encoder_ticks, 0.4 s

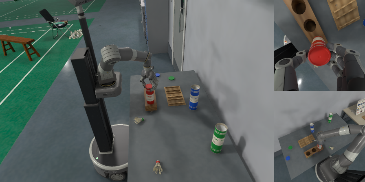R joints 75 48 92 140 138 -70 -70, 400 12 228, 4 -1 -100, 85 -53 4, 64, tips 0 -45 175, 30 31 178, 0 42 178, -30 29 178. Torso joints 776. Base. Camera 351 -1265 1133, -4 81 -59, 100 -2 -9
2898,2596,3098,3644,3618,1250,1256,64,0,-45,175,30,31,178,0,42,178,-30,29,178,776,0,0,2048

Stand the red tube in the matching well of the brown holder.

2896,2598,3092,3645,3611,1253,1257,62,0,-45,175,30,31,178,0,43,178,-30,30,178,776,0,0,2048
